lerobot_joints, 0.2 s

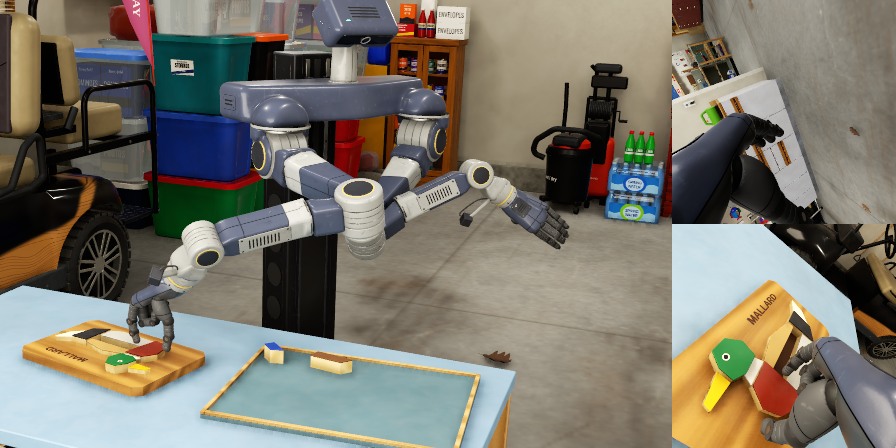R joints 8 78 105 99 -108 -55 60, 155 -561 54, 0 0 -100, -92 -39 0, 38, tips 16 11 124, 15 83 126, 7 44 66, -10 41 59, -22 40 53. L joints -70 48 101 139 -48 -60 -92, 307 409 166, -18 84 -50, -96 -3 29, 96, tips 15 12 123, 21 -106 124, 4 -106 125, -13 -107 122, -28 -104 102. Torso joints 508. Base. Camera 1586 -1288 706, -75 61 -25, 63 78 3
{"right_j1.pos": 8.5, "right_j2.pos": 78.2, "right_j3.pos": 104.8, "right_j4.pos": 99.2, "right_j5.pos": -107.8, "right_j6.pos": -54.9, "right_j7.pos": 59.9, "right_grip.pos": 40, "right_thumb_x.pos": 15.6, "right_thumb_y.pos": 10.6, "right_thumb_z.pos": 124.3, "right_index_x.pos": 15.2, "right_index_y.pos": 83.0, "right_index_z.pos": 125.6, "right_middle_x.pos": 6.6, "right_middle_y.pos": 44.2, "right_middle_z.pos": 66.4, "right_ring_x.pos": -9.9, "right_ring_y.pos": 40.7, "right_ring_z.pos": 59.4, "right_little_x.pos": -21.6, "right_little_y.pos": 40.0, "right_little_z.pos": 52.8, "left_j1.pos": -70.3, "left_j2.pos": 48.5, "left_j3.pos": 100.6, "left_j4.pos": 139.0, "left_j5.pos": -47.7, "left_j6.pos": -59.8, "left_j7.pos": -91.7, "left_grip.pos": 100, "left_thumb_x.pos": 15.1, "left_thumb_y.pos": 12.0, "left_thumb_z.pos": 123.1, "left_index_x.pos": 21.1, "left_index_y.pos": -105.7, "left_index_z.pos": 124.2, "left_middle_x.pos": 4.0, "left_middle_y.pos": -106.2, "left_middle_z.pos": 125.3, "left_ring_x.pos": -12.5, "left_ring_y.pos": -106.9, "left_ring_z.pos": 121.5, "left_little_x.pos": -28.1, "left_little_y.pos": -104.4, "left_little_z.pos": 102.2, "t1.pos": 507.5, "forward.pos": 0.0, "left.pos": 0.0, "turn_left.pos": 0.0}

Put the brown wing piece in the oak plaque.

{"right_j1.pos": 3.0, "right_j2.pos": 80.8, "right_j3.pos": 103.2, "right_j4.pos": 101.0, "right_j5.pos": -108.5, "right_j6.pos": -54.4, "right_j7.pos": 55.7, "right_grip.pos": 39, "right_thumb_x.pos": 15.6, "right_thumb_y.pos": 11.3, "right_thumb_z.pos": 124.3, "right_index_x.pos": 15.1, "right_index_y.pos": 83.4, "right_index_z.pos": 125.6, "right_middle_x.pos": 6.6, "right_middle_y.pos": 44.2, "right_middle_z.pos": 72.2, "right_ring_x.pos": -10.0, "right_ring_y.pos": 40.8, "right_ring_z.pos": 61.4, "right_little_x.pos": -21.8, "right_little_y.pos": 39.3, "right_little_z.pos": 56.8, "left_j1.pos": -70.0, "left_j2.pos": 48.5, "left_j3.pos": 100.3, "left_j4.pos": 139.0, "left_j5.pos": -47.8, "left_j6.pos": -60.0, "left_j7.pos": -91.9, "left_grip.pos": 100, "left_thumb_x.pos": 15.0, "left_thumb_y.pos": 12.0, "left_thumb_z.pos": 123.1, "left_index_x.pos": 21.1, "left_index_y.pos": -105.6, "left_index_z.pos": 124.2, "left_middle_x.pos": 4.0, "left_middle_y.pos": -106.2, "left_middle_z.pos": 125.3, "left_ring_x.pos": -12.6, "left_ring_y.pos": -106.9, "left_ring_z.pos": 121.5, "left_little_x.pos": -28.1, "left_little_y.pos": -104.4, "left_little_z.pos": 102.2, "t1.pos": 506.9, "forward.pos": -0.1, "left.pos": 0.0, "turn_left.pos": 0.0}
